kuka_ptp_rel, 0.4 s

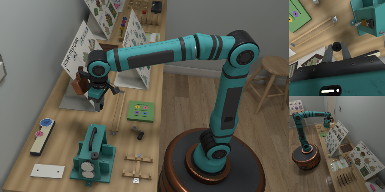R joints 10 1 101 0 78 26, 655 -108 942, 0 0 -100, 59 80 0, 27. Camera 801 752 1783, -28 -69 -66, -95 30 9

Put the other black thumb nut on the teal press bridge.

PTP_REL {A1 -3.31, A2 0.96, A3 -3.27, A4 -0.35, A5 2.36, A6 -12.98}
GRIP(0.3)
